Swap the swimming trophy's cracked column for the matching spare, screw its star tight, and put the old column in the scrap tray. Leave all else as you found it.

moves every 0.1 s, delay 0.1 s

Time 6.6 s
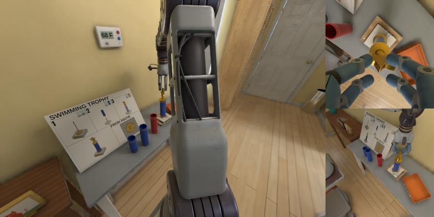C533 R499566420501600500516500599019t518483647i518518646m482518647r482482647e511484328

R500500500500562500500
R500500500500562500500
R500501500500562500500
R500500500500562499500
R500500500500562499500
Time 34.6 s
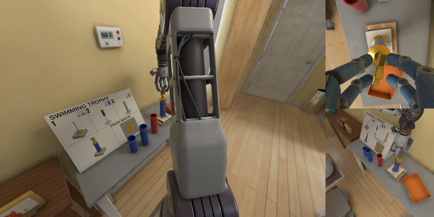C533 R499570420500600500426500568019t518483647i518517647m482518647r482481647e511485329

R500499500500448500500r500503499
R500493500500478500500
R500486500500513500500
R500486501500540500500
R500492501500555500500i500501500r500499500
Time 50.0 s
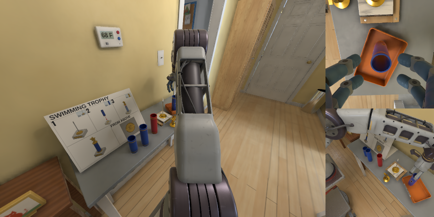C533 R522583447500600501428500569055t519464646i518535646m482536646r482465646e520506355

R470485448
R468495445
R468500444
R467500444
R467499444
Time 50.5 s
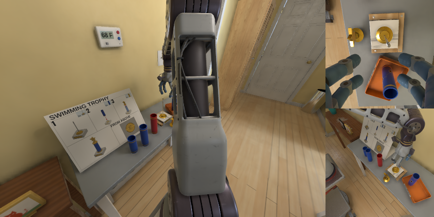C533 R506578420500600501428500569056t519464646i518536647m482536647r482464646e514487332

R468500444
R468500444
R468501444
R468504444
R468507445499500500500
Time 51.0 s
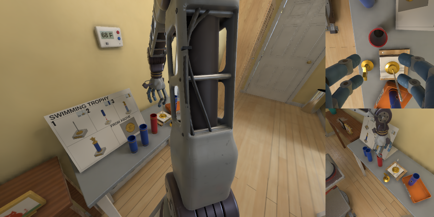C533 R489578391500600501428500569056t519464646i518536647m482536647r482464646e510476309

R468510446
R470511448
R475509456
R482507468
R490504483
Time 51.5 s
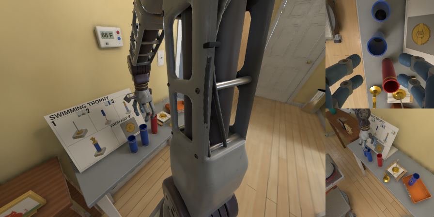C533 R474583365501600500428500569056t519464646i518536647m482536647r482464646e509471293

hold
R499500499
R500500500
Ri500499500m500499500
R500507500t499504501i500496500m500496500r500504501
R499517499t499507501i500492500m500492500r500507501
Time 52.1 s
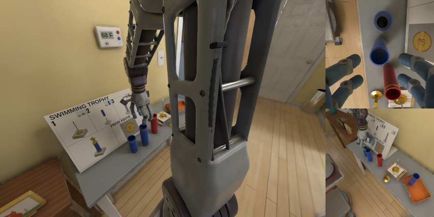C533 R472584362500600500428500569056t519464646i518536647m482536647r482464646e509471291

R499529499t500510501i500489500m500490500r500510501
R500536499t500511500i500488500m500488500r500512500
R500535499t500502499i500497499m500497499r500503499
R500526499t500506498i500492498m500491498r500509498
R500514500t500503500i500498500m500498500r500503500
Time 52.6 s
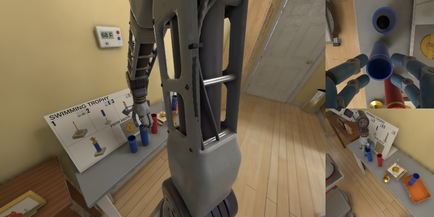C533 R472598362500600500428500569032t518476647i518524647m482525647r482476647e505473299

R500505500i500496500m500496500r500504500
R500501500t500499500i500500501m500501500r500500501
Rt500503499i500493498m500494498r500507498
Rt500508497i500487496m500488496r500513496
R500494500t500510497i500484494m500485495r500517494
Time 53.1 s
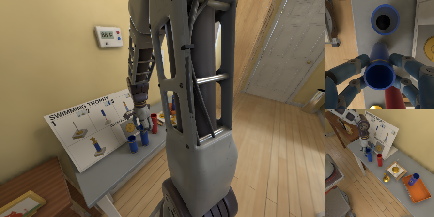C533 R471602361500600500428500569027t518478646i518521646m482521646r482479647e504474301

R500484500
R500469500
R500457501m500488496
R500446500r500514495
R499441500
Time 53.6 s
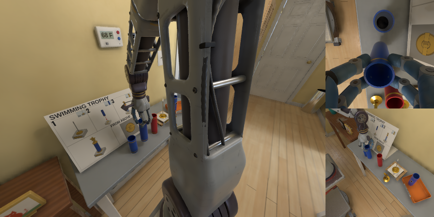C533 R471588362500600500428500569024t519480646i518520645m482519645r482481646e507472294

R499438500
R500438502
R505443511
R511452524
R517469540
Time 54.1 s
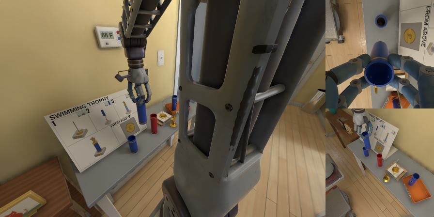C533 R473556364500600500428500569024t519480646i518520645m482518645r482480646e514470282

R522486551
R525498557
R527501557
R526501557
R526501557
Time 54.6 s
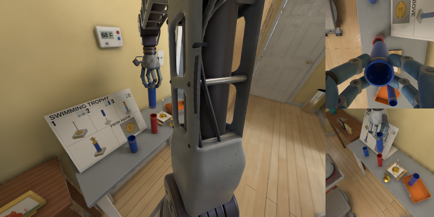C533 R485551391500600499428500569024t519480646i518520645m482519645r482480646e510472299

R525501556
R525501554
R520501544t499509497i501487496m501489497
R515501532
R508500518
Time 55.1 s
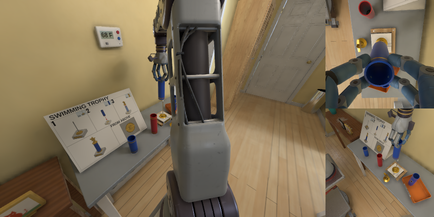C533 R497551417500600499428501569024t519480646i518520646m482519645r482481646e511481323

hold
hold
hold
hold
R500514500
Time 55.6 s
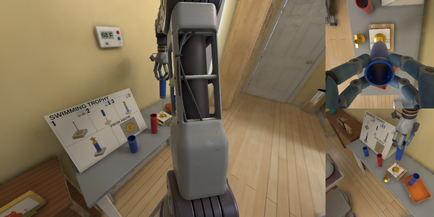C533 R499551420500600500428500569024t519480646i518520646m482519645r482481646e511483327

R500530501
R500548501
R501557500
R500561500
R500556499t499508497i501486495m501489496r501514494
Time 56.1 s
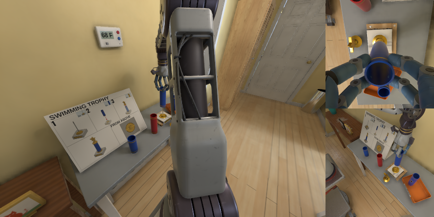C533 R499572421500600500428501569024t519480646i518520646m482519645r482481646e511485329

R500544499
R500529500i501486495m501489496r501514495
R500519500i501486495m501489496r501514495
R500513500i501486495m501489496r501514495
R500507500i501486495m501489496r501514495
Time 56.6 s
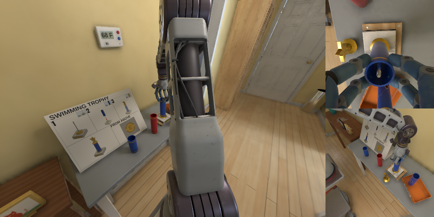C533 R499590420500600500428500569024t519480646i518520646m482519645r482481646e510488335

Ri501486495m501489496r501514495
Ri501487495m501489496r501514495
Ri501486495m501489496r501514495
Rt499506498i501490497m501492498r501510497
R500500500t500502499i500496499m500497499r500504499
R500499500t500499500i500501500m500501500r500499500
hold
Rt500499500i500501500m500501500
Rm500501500r500499500
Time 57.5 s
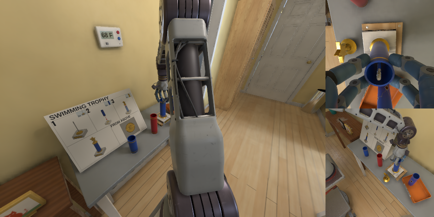C533 R499591421500600500428500569027t519479646i518521646m482520646r482479646e510489335

Rt500497500i500503500m500503500r500497500
Rt500496500i500503500m500503500
R500493500i500503500m500503500r500497500
R500481500t500499500m500501500r500499500
R505470495m500501500r500499500
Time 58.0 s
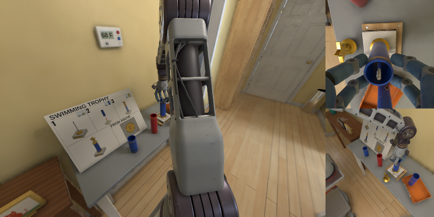C533 R499590421500600500428500569034t519475646i518525646m482523646r482476646e510489335

R514464487t499500500i500501500m500502500r500499500
R526472476r500498500
R535488467t499499501m500502501
R537508465
R533525469i500501501
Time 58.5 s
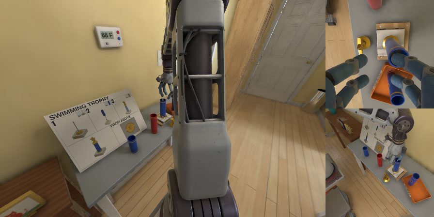C533 R509577412500600500428500569035t519474646i518526646m482526646r482474646e514481323

R522540479
R510548490i500501500
R502545498
R500533500
R500519500
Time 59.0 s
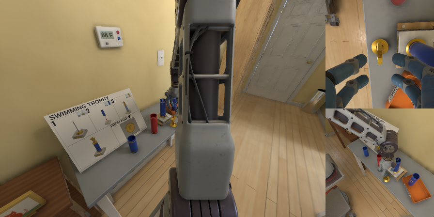C533 R518596402500600500428500569037t518474647i518527647m482526647r482474646e518481323

hold
hold
hold
hold
R500507500t500503500i500498500m500498500r500501500
R500514501t500505500i500496500m500495500r500504500
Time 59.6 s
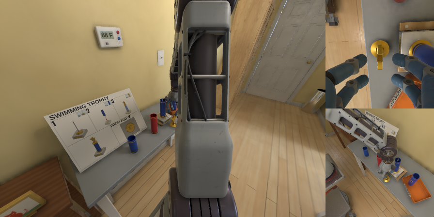C533 R518601402500600500428500569037t518474647i518527646m482526647r482474646e518483326

R500522501t500505500m500495500
R500525500t500505500i500496500m500495500r500504500
R500523500t500505500i500496500m500495500r500504500
R500516500t500505500i500496500m500495500r500504500
R500509500t500505500i500496500m500495500r500504500
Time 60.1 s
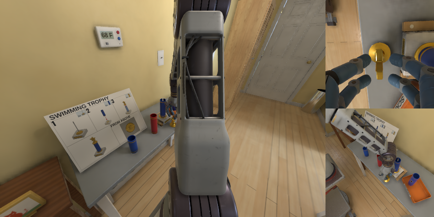C533 R518612403500600500428500569025t518481647i518522646m482521647r482478646e518486332

R500505500t500505500i500496500m500495500r500504500
Rt500505500i500496500m500495500r500504500
Rt500505500i500496500m500495500r500504500
Ri500496500m500495500r500504500
Ri500496501r500504501
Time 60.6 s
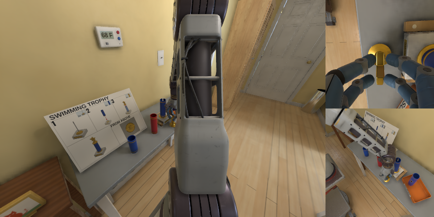C533 R518614403500600500428500569012t518488647i518517646m482513647r482484646e518487333

R500499500i500500501r500504501
R500496500t500503499i500497499m500496499r500503499
R500491500t500509496i500489495m500488495r500510495
R500482500t500513493i500481491m500481490r500516491
R500471500t500514493i500480491m500480490r500518491
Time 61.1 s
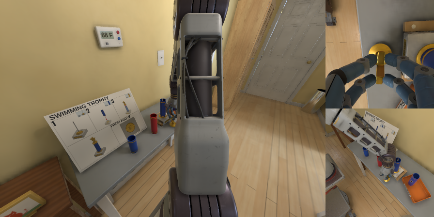C533 R518613402500600500428500569009t518490647i518515647m482511647r482487647e518486332

R500457500
R500447500
R500442500
R499442500
R499442501
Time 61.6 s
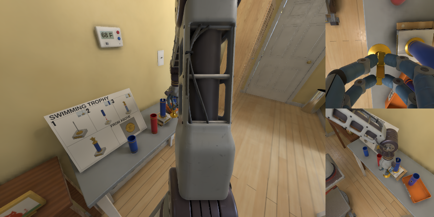C533 R518590402500600500428500569007t518491646i518514646m482510646r482487646e518480320

R497444504
R486455514500499500500
R472469525500498500500
R463486533499497500500
R463496535500497500500
